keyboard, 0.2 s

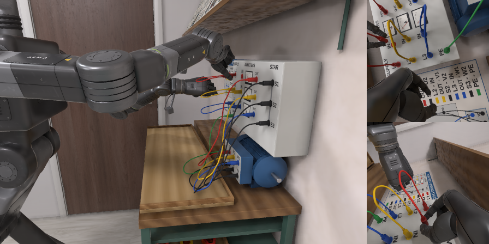R 158 62 810, 61 69 39, -10 -42 90, 2, tips 15 33 124, 16 56 126, 6 45 62, -10 43 56, -22 42 51. L 123 157 982, 67 30 68, -74 23 63, 10, tips 15 -29 124, 15 -65 125, 7 -44 74, -10 -40 66, -21 -39 59. Base. Camera 418, 0 28 96, 100 1 0

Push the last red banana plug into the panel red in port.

R> d8 w2 x2 L> x1
